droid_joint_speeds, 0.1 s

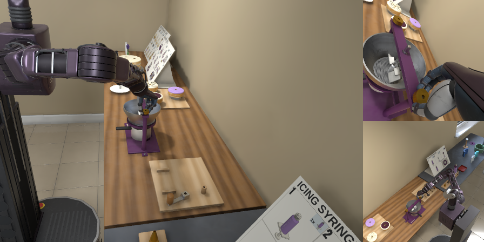R joints 109 41 -123 119 64 -36 49, 468 -50 197, -1 0 -100, 72 70 0, 21, tips 12 21 104, 20 54 105, 5 56 105, -8 34 52, -18 33 47. Torso joints 687. Base. Camera 364 -1036 707, 22 85 -48, 97 -20 10

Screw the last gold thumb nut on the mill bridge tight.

[-0.13, -0.01, 0.17, 0.12, -0.38, -0.43, 0.74, 0.92, 0.000, 0.000, 0.000, 0.000, 0.000, 0.000, 0.000, 0.000, 0.000, 0.000, -0.001, -0.011, 0.000, 0.000, 0.000, 0.000, 0.000, 0.000, 0.00]
